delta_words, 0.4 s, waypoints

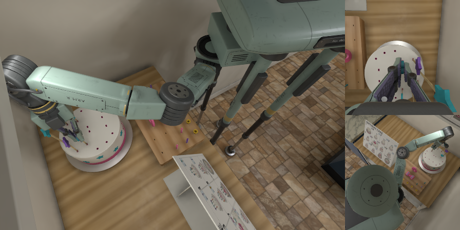R -309 539 208, 11 98 -18, -85 0 -53, 5. Base. Camera 1591, 1 88 47, 100 -1 0

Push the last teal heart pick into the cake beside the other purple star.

R down 10 close 5
